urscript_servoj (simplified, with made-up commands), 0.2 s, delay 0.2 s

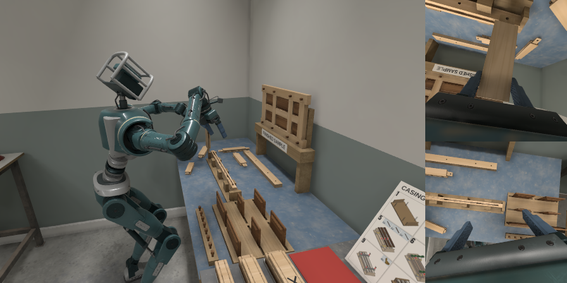R joints 104 75 -66 125 91 -107 43, 387 -333 351, 41 -11 -91, 5 -99 14, 110. L joints 90 40 -84 120 46 -74 -111, 530 82 267, 76 -21 -62, 26 96 0, 60. Torso joints 329. Base. Camera -124 -1293 692, 43 84 -33, 89 -46 -3
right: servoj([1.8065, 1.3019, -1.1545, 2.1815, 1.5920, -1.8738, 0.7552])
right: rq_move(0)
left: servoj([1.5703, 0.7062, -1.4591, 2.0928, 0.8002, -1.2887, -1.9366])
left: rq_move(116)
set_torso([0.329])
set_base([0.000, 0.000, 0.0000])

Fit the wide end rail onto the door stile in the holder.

left: servoj([1.5675, 0.6808, -1.4639, 2.0217, 0.8010, -1.2516, -1.9798])
left: rq_move(139)
set_base([0.000, 0.000, -0.0001])
